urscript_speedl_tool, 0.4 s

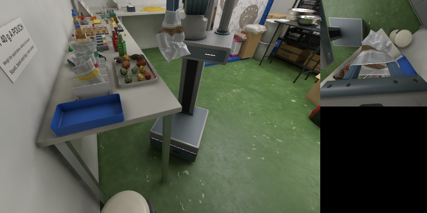R 41 101 552, 0 100 0, -28 0 -96, 63. Base. Camera 1236, 0 66 75, 100 0 0

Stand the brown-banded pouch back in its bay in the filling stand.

speedl(in_tool([-0.224, -0.030, -0.004, -0.02, 0.00, 0.60]), a=5)
rq_move(107)
set_base([0.000, 0.000, 0.000])
